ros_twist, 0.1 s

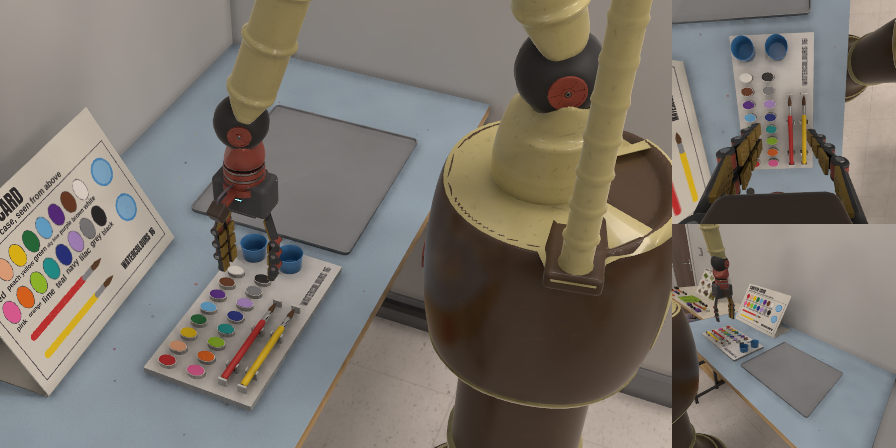R 475 107 163, 0 0 -100, -98 18 0, 70. Base. Camera 63 1256 1284, 17 -74 -65, -97 -23 1

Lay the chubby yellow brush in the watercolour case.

finished: true
